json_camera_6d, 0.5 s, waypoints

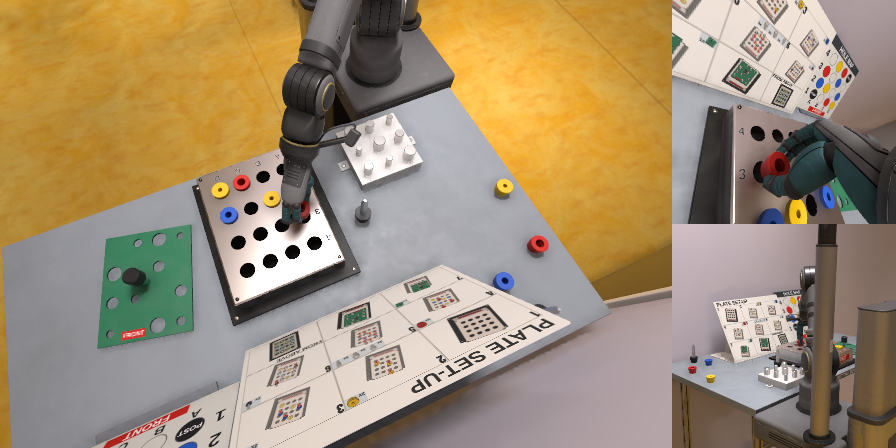R -65 -30 625, 1 38 93, -36 87 -35, 28, tips 13 19 104, 18 60 105, 3 60 105. Base. Camera 660, -1 -37 -93
{"arm": {"position": [-0.065, -0.030, 0.625], "rotation": [0.933, 0.331, -0.143, -0.361, 0.865, -0.348], "gripper": 0.028, "thumb": [0.013, 0.019, 0.104], "index": [0.018, 0.060, 0.105], "middle": [0.003, 0.060, 0.105]}, "base": [0.000, 0.000, 0.000]}

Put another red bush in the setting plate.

{"arm": {"position": [-0.063, -0.023, 0.643], "rotation": [0.934, 0.326, -0.148, -0.358, 0.868, -0.344], "gripper": 0.013, "thumb": [0.014, 0.029, 0.102], "index": [0.018, 0.052, 0.103], "middle": [0.004, 0.056, 0.104]}, "base": [0.000, 0.000, 0.000]}
